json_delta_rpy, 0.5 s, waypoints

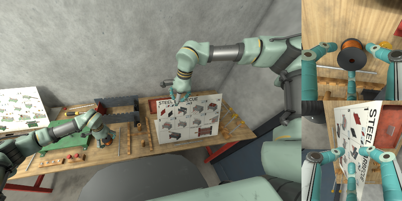R 460 -216 1127, 0 0 -100, 87 -49 0, 34, tips 0 -25 147, 22 13 146, -22 13 146. L 438 222 861, 0 0 -100, 77 64 0, 66, tips 0 40 147, 36 -20 147, -36 -21 147. Base. Camera 106 -13 1523, 68 -11 -72, -16 -99 0

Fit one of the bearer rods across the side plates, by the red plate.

{"right": {"position": {"x": -0.1, "y": 0.0, "z": 0.1}, "thumb": {"thumb_x": 0.0, "thumb_y": -0.4, "thumb_z": 0.1}, "index": {"index_x": 0.5, "index_y": 0.1, "index_z": 0.1}, "middle": {"middle_x": 0.0, "middle_y": 0.0, "middle_z": 0.1}}, "left": {"position": {"x": 0.0, "y": 0.0, "z": 0.1}, "rotation": {"roll": 0.0, "pitch": -0.1, "yaw": 0.1}, "grip": 0.33, "thumb": {"thumb_x": 0.0, "thumb_y": -11.7, "thumb_z": 0.0}, "index": {"index_x": -9.1, "index_y": 4.7, "index_z": 0.0}, "middle": {"middle_x": 8.5, "middle_y": 4.4, "middle_z": 0.0}}}
